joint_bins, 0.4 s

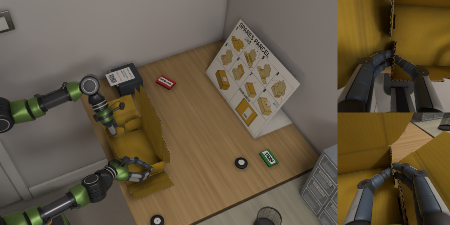R joints -11 -8 90 63 -25 37, 606 -112 812, 91 -12 -40, -13 -99 0, 0, tips 0 -9 145, 12 5 146, -12 6 146. L joints -5 8 94 40 -89 91, 552 110 811, 21 -2 -98, -7 -100 0, 0, tips 0 6 144, 12 -7 146, -12 -8 146. Torso joints 616. Base. Camera 354 -854 2121, 26 57 -78, 91 -42 0

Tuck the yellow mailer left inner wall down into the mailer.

128 128 128 128 128 129 0 128 129 128 128 130 129 128 128 128 128 128 128 128 128 128 0 128 128 128 128 128 128 128 128 128 128 128 128 128
